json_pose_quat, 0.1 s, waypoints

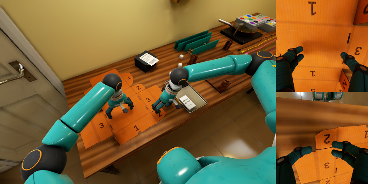R 388 -171 30, 0 19 -98, 1 98 19, 46, tips 0 -32 131, 12 31 130, -12 30 130. L 491 28 38, -1 0 -100, 0 100 0, 100, tips 0 59 145, 12 -58 146, -12 -58 146. Base. Camera 188 101 631, 49 -30 -82, -54 -84 -1
{"right": {"position": [0.388, -0.171, 0.030], "rotation": [0.001, 0.006, 0.995, 0.097], "gripper": 0.046, "thumb": [0.000, -0.032, 0.131], "index": [0.012, 0.031, 0.130], "middle": [-0.012, 0.030, 0.130]}, "left": {"position": [0.491, 0.028, 0.038], "rotation": [0.007, -0.002, -1.000, 0.000], "gripper": 0.100, "thumb": [0.000, 0.059, 0.145], "index": [0.012, -0.058, 0.146], "middle": [-0.012, -0.058, 0.146]}, "base": [0.000, 0.000, 0.000]}

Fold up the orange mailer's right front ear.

{"right": {"position": [0.385, -0.175, 0.021], "rotation": [-0.001, 0.005, 0.995, 0.096], "gripper": 0.047, "thumb": [0.000, -0.035, 0.132], "index": [0.012, 0.030, 0.131], "middle": [-0.012, 0.031, 0.130]}, "left": {"position": [0.491, 0.028, 0.030], "rotation": [0.008, -0.002, -1.000, 0.002], "gripper": 0.101, "thumb": [0.000, 0.060, 0.145]}, "base": [0.000, 0.001, 0.000]}
